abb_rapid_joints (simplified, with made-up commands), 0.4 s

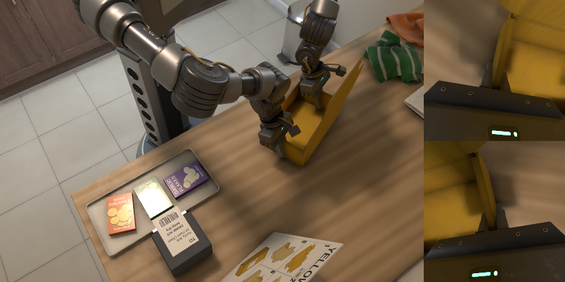R joints 87 12 -119 92 -56 -25 -11, 573 -113 882, 37 0 -93, 0 -100 0, 10. L joints 86 13 -118 93 -58 -25 -11, 571 122 881, 36 1 -93, 2 -100 -1, 9. Torso joints 817. Base. Camera 789 -678 1825, -37 41 -83, 79 61 -5
T_ROB_R: MoveAbsJ [87.2,12.2,-119.3,92.3,-56.2,-24.8,-11.4], v10, fine, tool0;
T_ROB_R: g_MoveTo 10.1;
T_ROB_L: MoveAbsJ [86.5,13.4,-117.8,92.5,-57.9,-25.1,-10.9], v10, fine, tool0;
T_ROB_L: g_MoveTo 9.2;
Set_torso [816.6];
Set_base [0.0,0.0,0.0];

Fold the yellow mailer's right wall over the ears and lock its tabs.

T_ROB_R: MoveAbsJ [87.4,12.1,-119.4,93.8,-56.6,-26.8,-10.1], v20, fine, tool0;
T_ROB_R: g_MoveTo 50.1;
T_ROB_L: MoveAbsJ [86.5,13.8,-118.0,93.5,-57.6,-26.3,-10.9], v10, fine, tool0;
T_ROB_L: g_MoveTo 40.2;
Set_base [0.1,0.0,0.0];
